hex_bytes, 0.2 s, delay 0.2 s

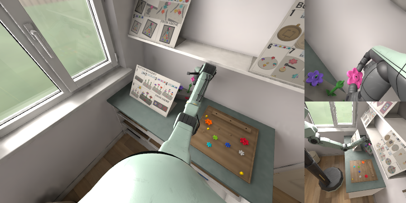R 341 579 710, 4 98 18, 26 -18 95, 22, tips 23 28 128, 23 84 130, 8 54 76, -13 51 68. Base. Camera 1618, 0 77 64, 100 0 0

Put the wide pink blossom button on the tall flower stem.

8067FF7FC800800800F0B800800800800800800800800800800800800800800800
